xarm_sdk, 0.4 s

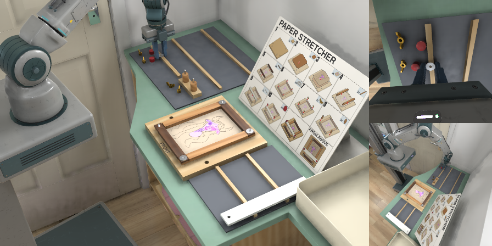R 596 200 26, -1 0 -100, 99 -14 0, 21. Base. Camera -226 -1227 1065, 41 65 -64, 81 -58 -7
arm.set_servo_cartesian([595.7, 199.5, 26.2, -179.7, 0.2, 81.9])
arm.set_gripper_position(163)
base.move(0.0, 0.0, 0.0)

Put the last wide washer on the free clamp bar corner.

arm.set_servo_cartesian([581.6, 178.5, 63.4, -179.8, 0.2, 78.1])
arm.set_gripper_position(131)
